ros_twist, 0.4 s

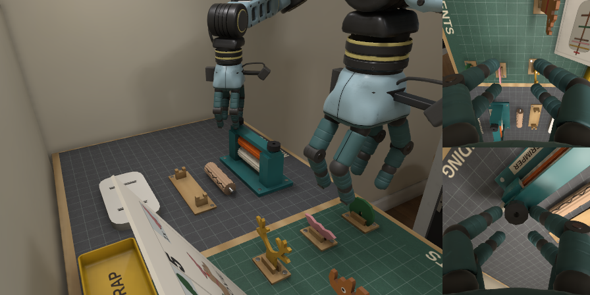R 420 -209 109, 0 0 -100, 35 94 0, 31, tips 18 -24 131, 19 23 131, -19 23 131, -19 -23 131. L 337 201 191, 0 0 -100, 94 33 0, 39, tips 18 28 131, 19 -27 131, -19 -28 131, -19 28 131. Base. Camera 534 510 411, -11 -88 -46, -99 14 -3

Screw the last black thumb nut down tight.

right_twist: {linear: {x: -0.013, y: 0.038, z: -0.001}, angular: {x: 0.00, y: 0.00, z: 2.21}}
right_gripper: {position: 0.031}
right_thumb: {thumb_x: 0.000, thumb_y: 0.000, thumb_z: 0.000}
right_index: {index_x: 0.000, index_y: 0.000, index_z: 0.000}
right_middle: {middle_x: 0.000, middle_y: 0.000, middle_z: 0.000}
right_ring: {ring_x: 0.000, ring_y: 0.000, ring_z: 0.000}
left_twist: {linear: {x: 0.000, y: 0.000, z: 0.000}, angular: {x: 0.00, y: 0.00, z: 0.00}}
left_gripper: {position: 0.039}
left_thumb: {thumb_x: 0.000, thumb_y: 0.000, thumb_z: 0.000}
left_index: {index_x: 0.000, index_y: 0.000, index_z: 0.000}
left_middle: {middle_x: 0.000, middle_y: 0.000, middle_z: 0.000}
left_ring: {ring_x: 0.000, ring_y: 0.000, ring_z: 0.000}
cmd_vel: {linear: {x: 0.000, y: 0.000}, angular: {z: 0.000}}
